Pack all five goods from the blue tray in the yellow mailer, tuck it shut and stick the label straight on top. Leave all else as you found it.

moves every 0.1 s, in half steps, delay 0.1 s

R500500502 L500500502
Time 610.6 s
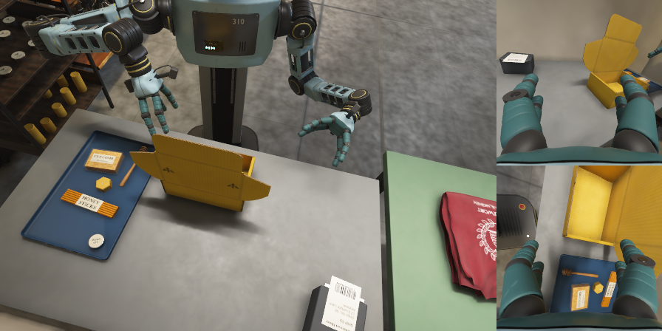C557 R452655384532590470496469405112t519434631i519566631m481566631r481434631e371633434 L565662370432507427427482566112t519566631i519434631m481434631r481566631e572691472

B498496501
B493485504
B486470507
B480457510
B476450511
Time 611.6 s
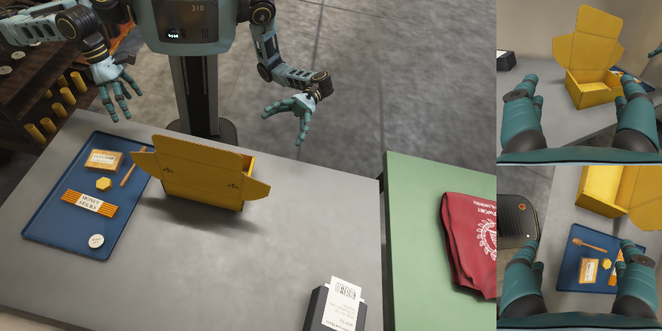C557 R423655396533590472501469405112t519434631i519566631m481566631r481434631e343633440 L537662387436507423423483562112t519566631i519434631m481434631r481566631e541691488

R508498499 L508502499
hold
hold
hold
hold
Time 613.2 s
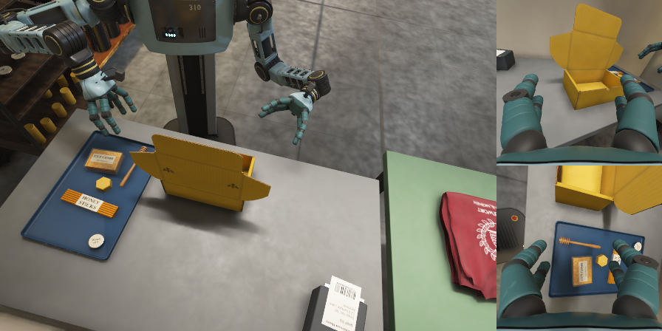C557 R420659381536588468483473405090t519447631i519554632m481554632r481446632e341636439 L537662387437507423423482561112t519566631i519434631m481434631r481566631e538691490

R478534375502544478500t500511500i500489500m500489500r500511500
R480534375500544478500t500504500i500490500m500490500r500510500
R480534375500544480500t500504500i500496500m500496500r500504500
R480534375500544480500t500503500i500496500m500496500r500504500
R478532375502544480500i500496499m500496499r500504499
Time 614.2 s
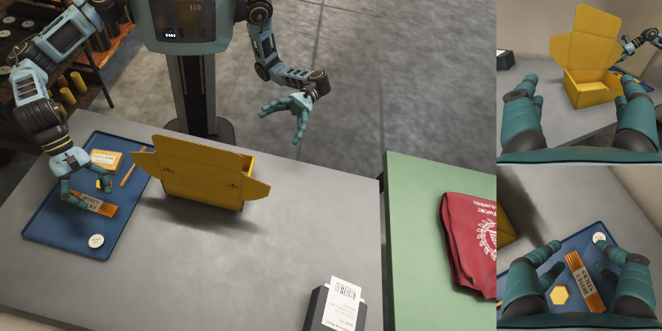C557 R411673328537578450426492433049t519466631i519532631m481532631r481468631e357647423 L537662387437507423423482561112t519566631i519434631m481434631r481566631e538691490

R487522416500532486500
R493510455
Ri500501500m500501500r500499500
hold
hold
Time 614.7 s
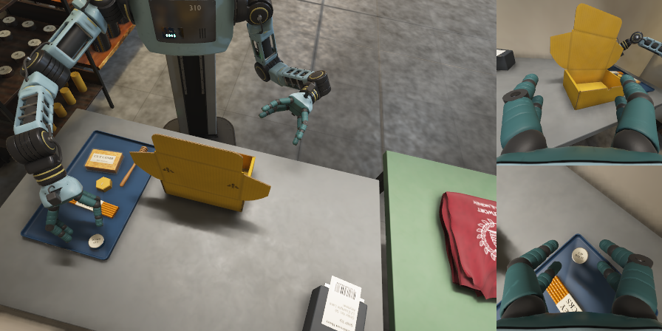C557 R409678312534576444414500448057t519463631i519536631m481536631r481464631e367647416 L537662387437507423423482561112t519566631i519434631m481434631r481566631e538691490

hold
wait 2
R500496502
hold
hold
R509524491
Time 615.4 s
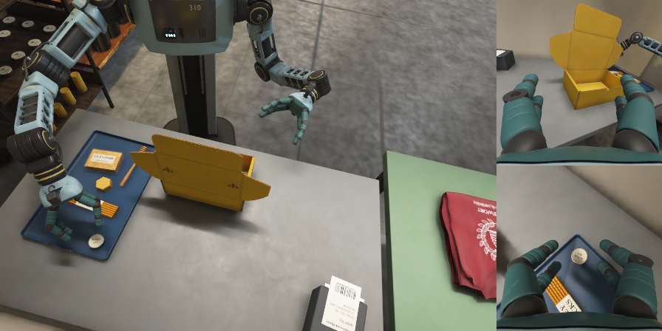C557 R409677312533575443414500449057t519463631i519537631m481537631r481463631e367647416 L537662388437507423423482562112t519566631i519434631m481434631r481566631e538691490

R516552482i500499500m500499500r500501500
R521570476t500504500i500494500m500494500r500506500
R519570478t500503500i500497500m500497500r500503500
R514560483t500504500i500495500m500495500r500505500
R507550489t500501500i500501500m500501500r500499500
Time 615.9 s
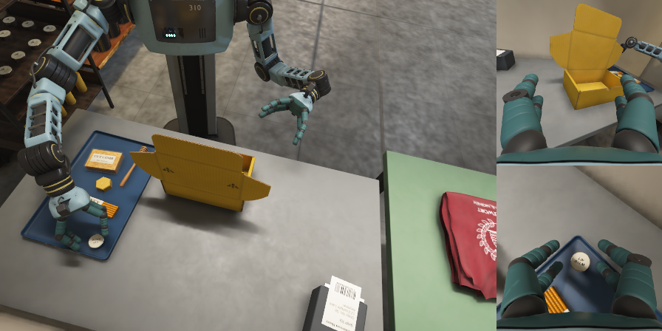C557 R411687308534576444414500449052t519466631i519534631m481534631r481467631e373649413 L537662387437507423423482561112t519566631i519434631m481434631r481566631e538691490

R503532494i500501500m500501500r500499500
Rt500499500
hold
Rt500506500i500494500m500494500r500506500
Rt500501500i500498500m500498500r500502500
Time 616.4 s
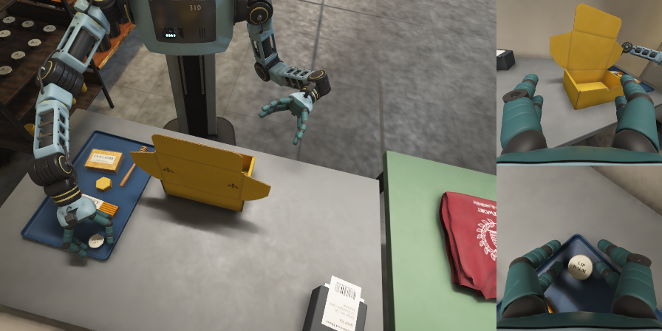C557 R412693307534575443414500449051t519466631i519534631m481534631r481466631e376651413 L537662387437507423423482562112t519566631i519434631m481434631r481566631e538691490

Rt500505499i500492499m500492499r500508499
Rt500505500i500495500m500495500r500505500
Ri500495500m500495500r500505500
Rt500504500i500496500m500496500r500504500
Rt500504500i500496500m500501500r500499500
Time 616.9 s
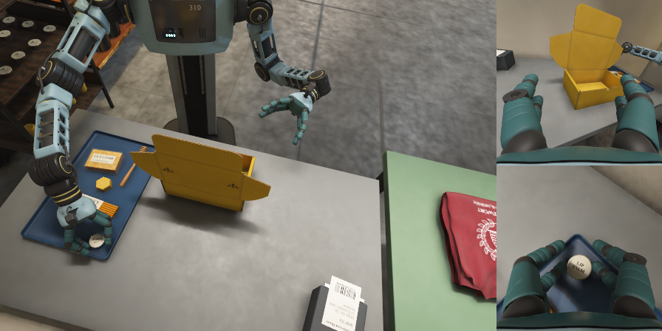C557 R412693307533575443414500449037t519473631i519526631m481527631r481473631e376651413 L537662387437507423423482562112t519566631i519434631m481434631r481566631e538691490

Rt500502499i500497499m500496499r500504499
Rt500504499i500493498m500491498r500509498
Rt500506498i500489497m500486497r500514497
Rm500487497r500513497
hold
Rt500501500
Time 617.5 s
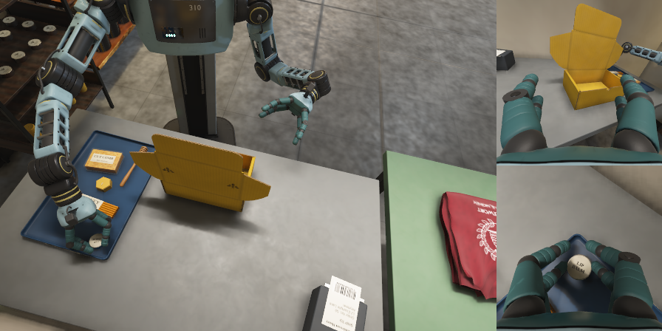C557 R412693307533575443414500449018t519481629i519515628m481525631r481475631e376651413 L537662388437507423423482562112t519566631i519434631m481434631r481566631e538691490

Ri500499500
hold
R500488502
R500470502i500501500m500488497r500512497
R500434502t500499500
R500410502i500502500m500489497r500511497
R500420502
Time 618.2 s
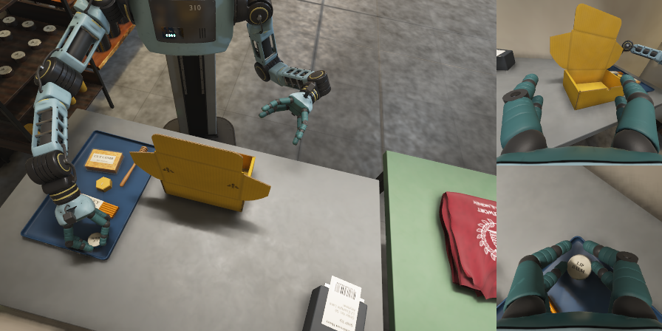C557 R412690307533575443414500449015t519482629i519513628m481525631r481475631e375650412 L537662387437507423423482562112t519566631i519434631m481434631r481566631e538691490

Ri500499500m500488497r500512497
Rt500501500i500499500
R500494502
hold
hold
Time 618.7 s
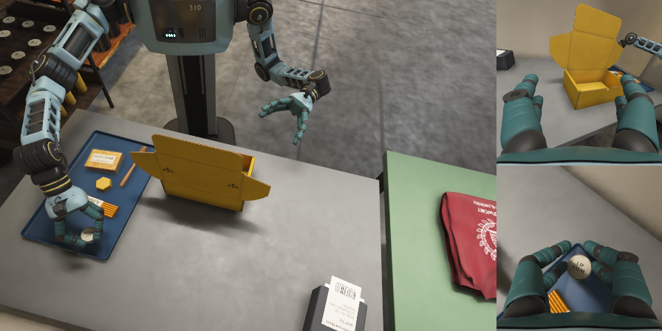C557 R412680307533575443414500449015t519482629i519513628m481525631r481475631e374646412 L537662387437507423423482562112t519566631i519434631m481434631r481566631e538691490

hold
hold
R513494542500490500500t500499500i500501500m500489497r500511497
R529488584500480500500
R539482619500470500500
R544480632500466500500m500488497r500512497
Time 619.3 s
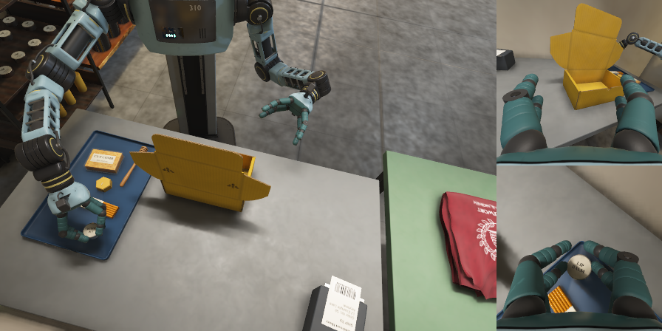C557 R414679311535575445416500446016t519482629i519514628m481525631r481475631e370647414 L537662387437507423423482562112t519566631i519434631m481434631r481566631e538691490

R546480632502466500500t500501500i500499500
R546482632502466500500
R546482632502464498500
R546482632502464498500
R546480630502464498500
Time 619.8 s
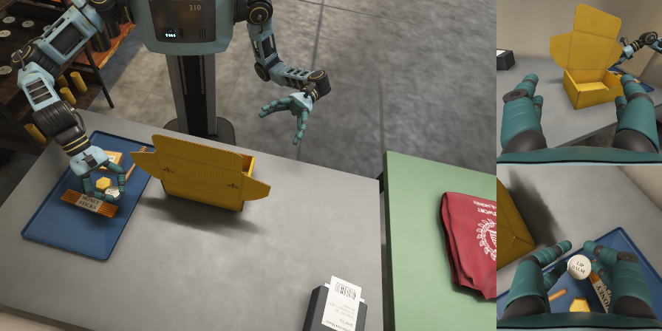C557 R423675337547575453430499428015t519482629i519513628m481525631r481475631e356649425 L537662387437507423423482562112t519566631i519434631m481434631r481566631e538691490

R548482626502466500500t500499500i500501500
R553484615502466500500m500489497r500511497
R561484599502468500500
R572486579502470498500m500488497r500512497
R580488559502474498500t500501500i500499500
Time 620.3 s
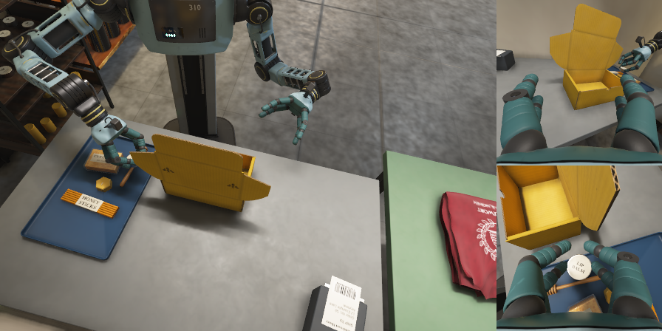C557 R433672360555575464447499415016t519482629i519514628m481525631r481475631e349648432 L537662388437507423423482562112t519566631i519434631m481434631r481566631e538691490

R591490534502476500500
R599492515502478500500
R610494492500480500500
R618496475500484500500
R621498461500486500500t500499500i500501500m500489497
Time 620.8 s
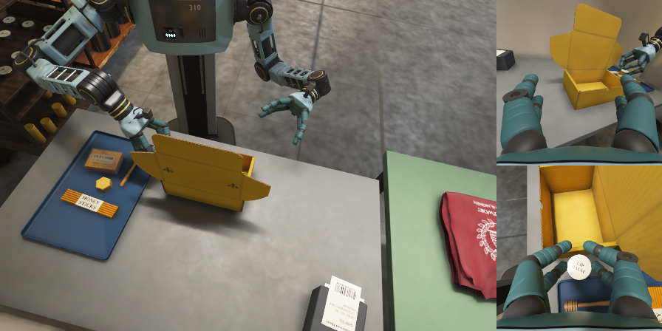C557 R453670369561576477464500407015t519482629i519513628m481525631r481475631e359651423 L537662387437507423423482561112t519566631i519434631m481434631r481566631e538691490

R624500456500486500500r500511497
R622506455498488498500i500502500
R615516459498490498500i500501500m500488497r500512497
R607534466t500501500i500499500
R596548471498496500500
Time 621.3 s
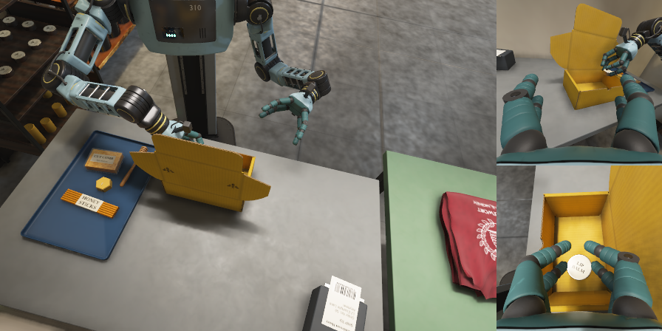C557 R478671360563576483474501404017t519481629i519515628m481525631r481475631e382651410 L537662387437507423423482561112t519566631i519434631m481434631r481566631e538691490

R589562474
R583570477
R575572480t500499500
R564572485i500501500m500489497r500511497
R548564489
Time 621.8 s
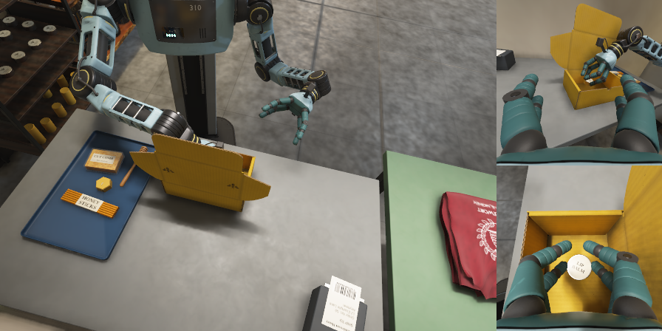C557 R497683354563576485476501403015t519482629i519513628m481525631r481475631e401652408 L537662388437507423423482561112t519566631i519434631m481434631r481566631e538691490

R531554491i500502500
R515536496t500496501i500505501m500494498r500506498
R504518498t500490502i500512503m500501500r500499500
Rt500487502i500517503m500506500r500493500
Rm500507500r500493500
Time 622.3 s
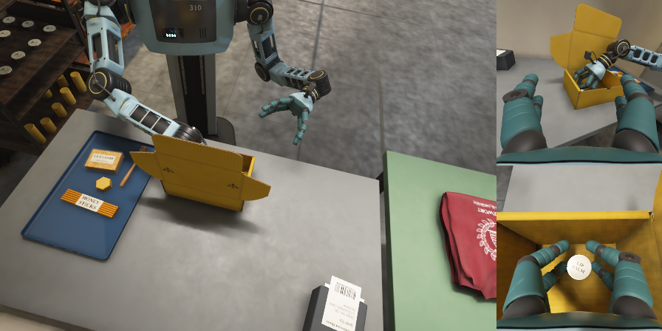C557 R504693352563576484476500403021t519479629i519517628m481526631r481474631e410654409 L537662388437507423423482562112t519566631i519434631m481434631r481566631e538691490

hold
hold
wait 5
R496498502
hold
hold
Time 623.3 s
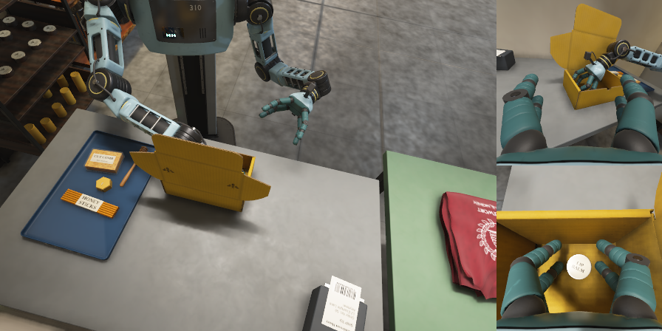C557 R504694352563576484475500403048t519468631i519532631m481533631r481467631e410654410 L537662388437507423423482562112t519566631i519434631m481434631r481566631e538691490

hold
R485468506
R469438511e464494494
R443412520
R421406525
R406410532500504500500
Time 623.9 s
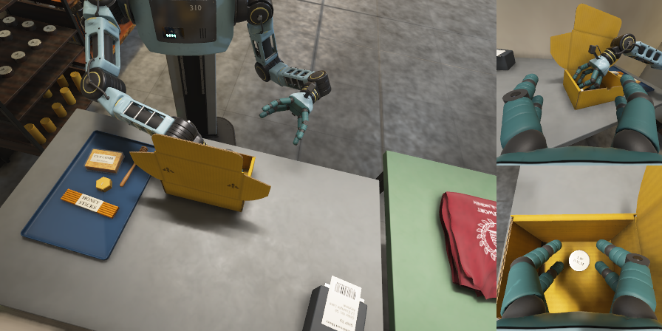C557 R500686353563576484475500403048t519468631i519532631m481533631r481467631e404653409 L537662388437507423423482562112t519566631i519434631m481434631r481566631e538691490

R398420533500508500500t500495500i500505500m500504500r500496500
R392436534502514500500
R388454532502522500500
R382474531502532500500
R378490530502538500500
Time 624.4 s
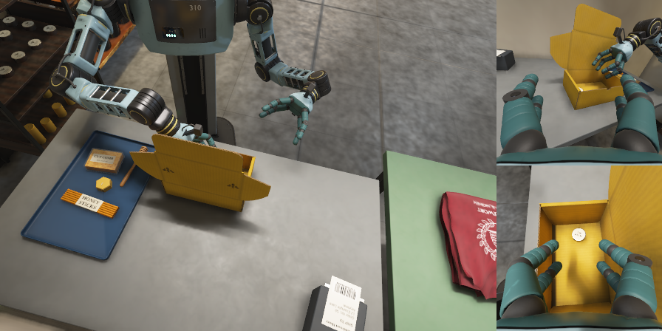C557 R480671360562575479468500405056t519463631i519536631m481536631r481464631e383652410 L537662388437507423423482562112t519566631i519434631m481434631r481566631e538691490

R376500528502544502500
R374508526504546502500
R375512520504548502500
R376512514502548502500
R377512506502550502500
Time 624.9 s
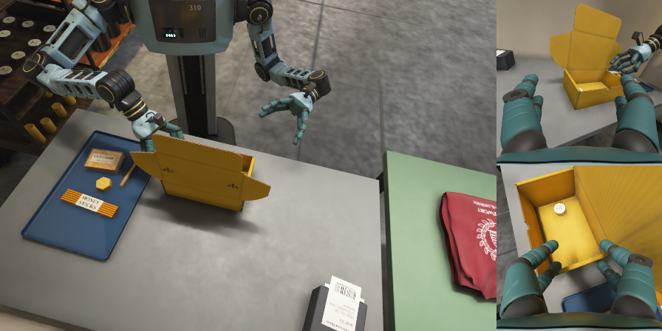C557 R455671364553576462441500419057t519463631i519537631m481536631r481464631e362651421 L537662388437507423423482562112t519566631i519434631m481434631r481566631e538691490

R377512498502550502500
R378514490502550502500
R381516483502550502500
R382518475502548502500
R381516468502548502500
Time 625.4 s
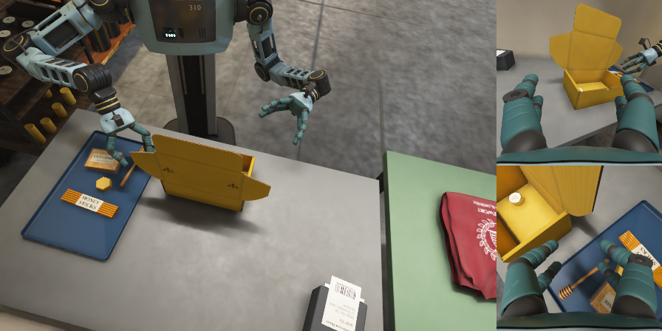C557 R432673364538577448419501441057t519463631i519537631m481536631r481464631e347647434 L537662388437507423423482562112t519566631i519434631m481434631r481566631e538691490

R381518464502548502500
R389516465502548502500
R420512477500534502500
hold
R486500498
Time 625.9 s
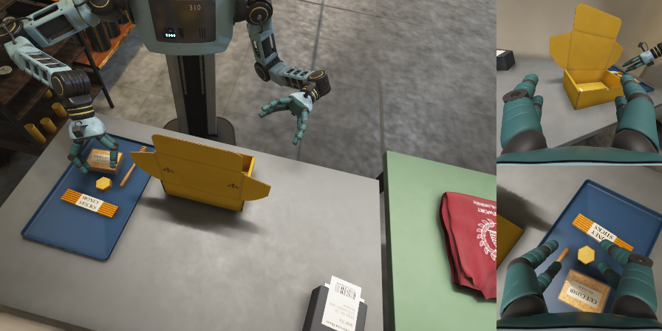C557 R406677357517578440403501474057t519463631i519537631m481536631r481464631e341642442 L537662388437507423423482562112t519566631i519434631m481434631r481566631e538691490

R498498502500502500500
hold
hold
R501526488500496500500
R503552474500492500500i500499500m500499500r500501500
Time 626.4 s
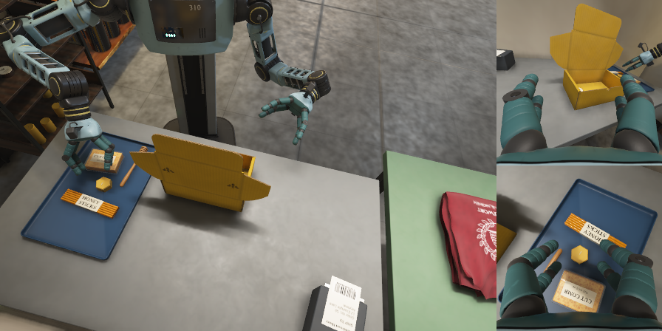C557 R404677356515578439403501477057t519463631i519537631m481536631r481464631e341642442 L537662388437507423423482562112t519566631i519434631m481434631r481566631e538691490

R504570468500490500500t500504500i500494500m500494500r500506500
R503568470500490500500t500503500i500497500m500498500r500502500
R504560480t500504500i500495500m500495500r500505500
R504550486t500501500i500501500m500501500r500499500
R503532494i500501500
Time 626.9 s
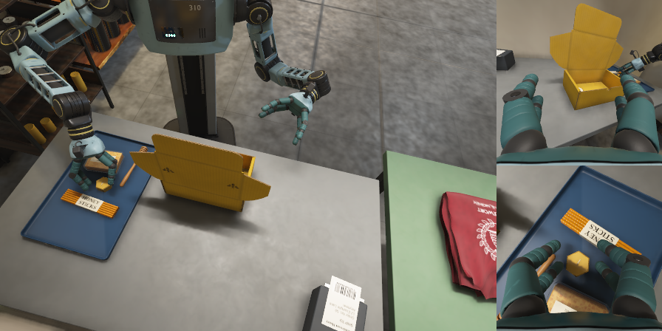C557 R405690350519578440404501471050t519467631i519532631m481532631r481468631e343647440 L537662387437507423423482562112t519566631i519434631m481434631r481566631e538691490

Rt500499500
R500504500
Rt500506500i500494500m500494500r500506500
Rt500502500i500498500m500498500r500502500
Rt500505499i500492499m500493499r500507499
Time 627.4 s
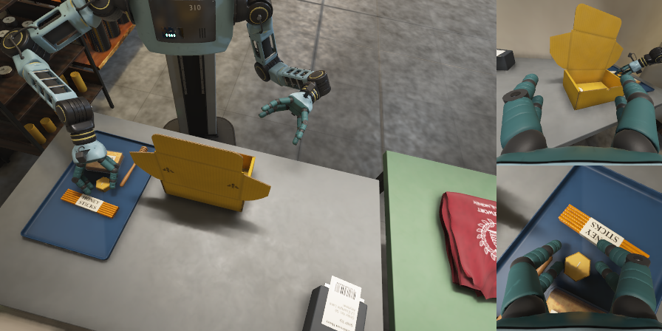C557 R405693349519578440404500471049t519467631i519533631m481533631r481467631e344649440 L537662388437507423423482562112t519566631i519434631m481434631r481566631e538691490

Rt500505500i500495500m500496500r500504500
Ri500495500m500496500r500504500
Rt500504501i500496501m500496501r500504501
Rt500504500i500496500m500496501r500504501
Rm500496501r500504501
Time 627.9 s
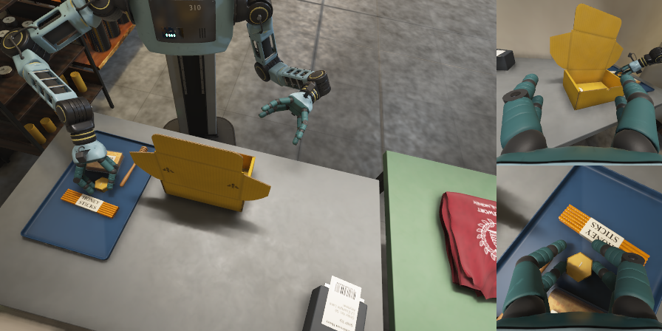C557 R405693349519578440404501471033t519475631i519525631m481526631r481474631e344649440 L537662388437507423423482562112t519566631i519434631m481434631r481566631e538691490

Ri500497499m500497499r500503499
Rt500505499i500492498m500492498r500508498
R500498502t500507497i500488496m500487496r500513496
R500488502t500507498r500513496
R500472502t500497501i500505502m500497500r500503500
R500436502m500496500r500504500
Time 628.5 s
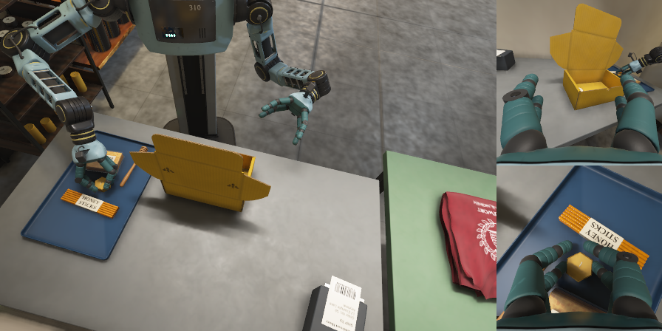C557 R405693349519578440404501471013t519484629i519513628m481525631r481475631e344649440 L537662387437507423423482562112t519566631i519434631m481434631r481566631e538691490

R502410502
R502420502m500494500r500506500
Rm500494499r500506499
Rm500493499r500507499
Rm500492498
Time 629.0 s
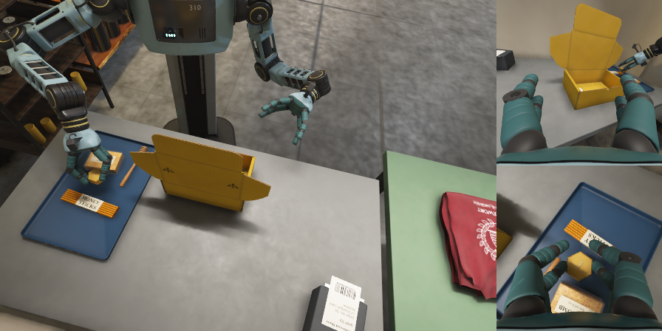C557 R405680350519578440404500471027t519478631i519521631m481525632r481475632e343645439 L537662388437507423423482562112t519566631i519434631m481434631r481566631e538691490

Rr500508498
R500498502m500491498
Rr500509498
Rm500490497
Rr500510497
R502498502m500489497
Rr500511497
Rm500488497
Rr500512497
hold
Rm500487496r500513496
R513494510498492500500
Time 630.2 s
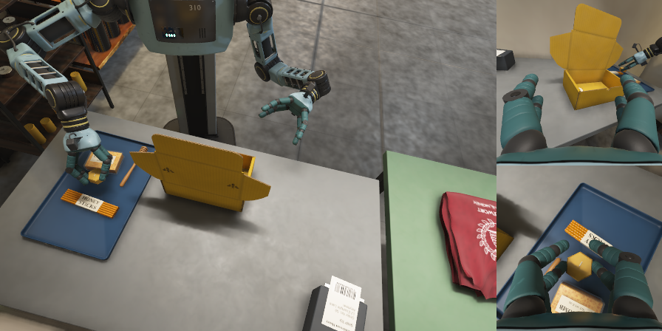C557 R405680349519578440404501471027t519478631i519522631m481525632r481475632e344645439 L537662388437507423423482562112t519566631i519434631m481434631r481566631e538691490

R535486526498476500500m500486496r500514496
R558480541500462500500
R571474548500454500500m500485496r500514496
R577474551500452500500m500485495r500515495
R579472551500450500500m500484495
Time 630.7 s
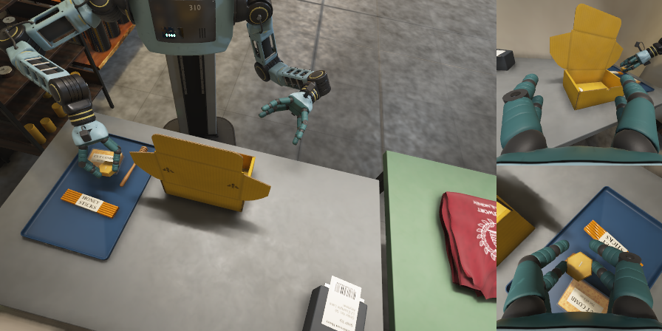C557 R414677355530578445412500452027t519478631i519522631m481525632r481476632e343645439 L537662388437507423423482562112t519566631i519434631m481434631r481566631e538691490

R579474549500450500500r500516495
R581474545500450500500
R588478540500452500500m500483495
R595482531500454500500r500517495
R604484520500454498500m500482494
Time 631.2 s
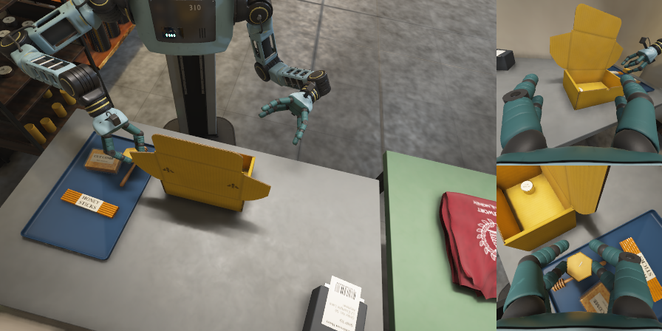C557 R432672365547578458434499425027t519478631i519522631m481524632r481476631e346646434 L537662388437507423423482562112t519566631i519434631m481434631r481566631e538691490

R614488511500456498500r500518495
R623492502500458498500r500518494
R632494493500460500500m500481494r500519494
R634500487500462500500
R631508485500466500500
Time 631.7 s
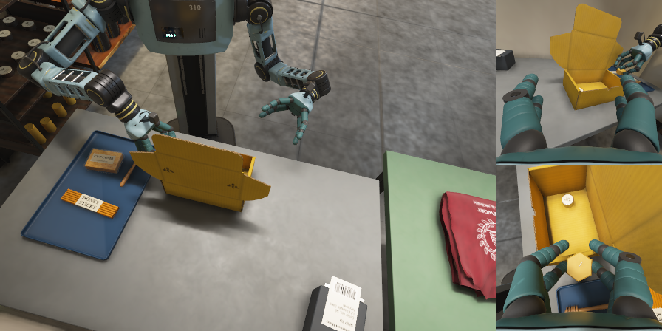C557 R454670366557578473457500410027t519478631i519522631m481524631r481476631e361651421 L537662387437507423423482561112t519566631i519434631m481434631r481566631e538691490

R621524483498474500500m500480493r500520494
R609540482498482500500
R599558481498490500500m500479493r500521493
R591570480
R581574481
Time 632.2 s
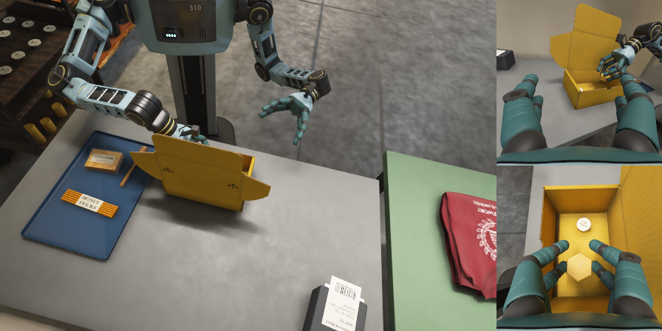C557 R481677362560578485475500403027t519478631i519522631m481524631r481476631e383652411 L537662388437507423423482561112t519566631i519434631m481434631r481566631e538691490

R572574482m500478492r500522493
R558568486
R544560489
R527546493t500489500i500511500m500488495r500512495
Rm500490495r500510495
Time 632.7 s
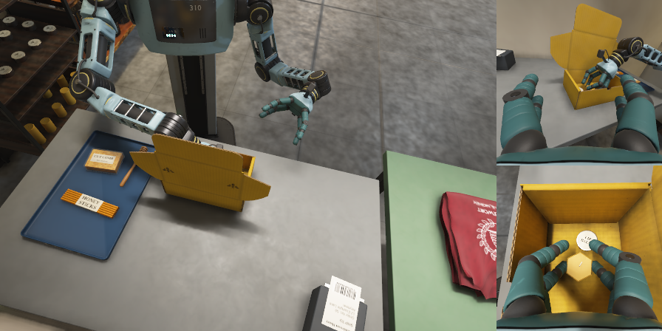C557 R494690359560578485476500403027t519478631i519522631m481524631r481476631e397656410 L537662388437507423423482561112t519566631i519434631m481434631r481566631e538691490

Rm500491495r500509496
Rm500492496r500507497
Rm500494497r500506497
Rm500495498r500505498
Rm500497499r500504499
Rm500498500r500502500
